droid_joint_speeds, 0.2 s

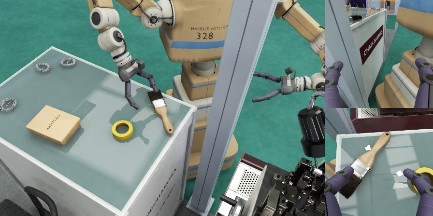R joints 13 140 -30 132 -5 22 -165, 347 -378 82, 48 36 -80, 61 -79 0, 90, tips 0 -54 146, 0 53 147. L joints 65 33 -56 78 -83 45 111, 339 85 9, -43 -86 -28, -90 44 4, 126, tips 0 75 146, 0 -74 147. Torso joints 426. Camera 1026 -501 827, -63 17 -76, 26 97 0

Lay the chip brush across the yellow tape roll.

[0.28, -0.42, 0.30, 0.54, -0.63, -0.44, -0.01, 0.28, 0.000, 0.000, 0.000, 0.000, 0.000, 0.000, 0.00, -0.01, -0.02, -0.02, 0.00, 0.00, -0.02, 0.00, 0.000, 0.000, 0.000, 0.000, 0.000, 0.000, 0.005]
